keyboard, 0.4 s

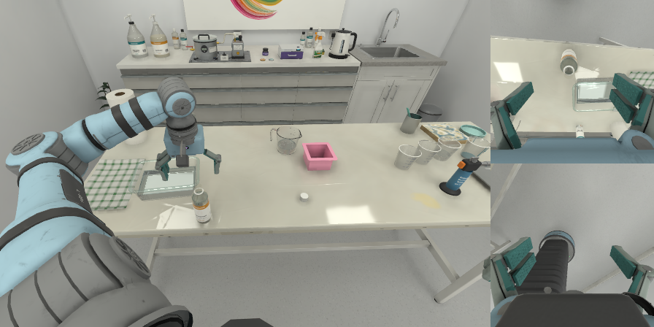R 519 453 160, 0 100 0, 73 0 -68, 120. L -143 423 455, -5 99 14, -99 -3 -12, 120. Camera 650, 0 65 76, 100 0 0

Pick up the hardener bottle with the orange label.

L> d8 f10 w5 i2 q9 l2
